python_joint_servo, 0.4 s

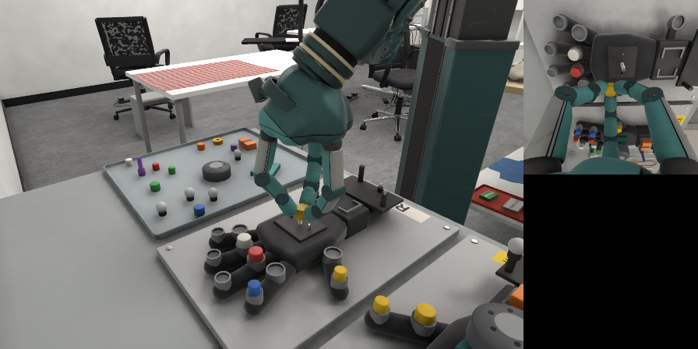R joints -83 34 77 -38 -95 -118, 210 486 101, 0 -1 -100, -98 -20 0, 12, tips 0 -15 152, 12 7 153, -12 7 152. Torso joints 717. Base. Camera 211 845 332, 12 -88 -47, -99 -12 -3
arm.servo_j([-1.444, 0.598, 1.345, -0.660, -1.661, -2.061])
arm.gripper.move(0.012)
arm.move_thumb(0.000, -0.015, 0.152)
arm.move_index(0.012, 0.007, 0.153)
arm.move_middle(-0.012, 0.007, 0.152)
torso.move(0.717)
base.move(0.000, 0.000, 0.000)

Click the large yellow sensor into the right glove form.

arm.servo_j([-1.524, 0.622, 1.279, -0.667, -1.647, -1.997])
arm.gripper.move(0.000)
arm.move_thumb(0.000, 0.000, 0.145)
arm.move_index(-0.005, -0.005, 0.142)
arm.move_middle(0.003, -0.003, 0.142)
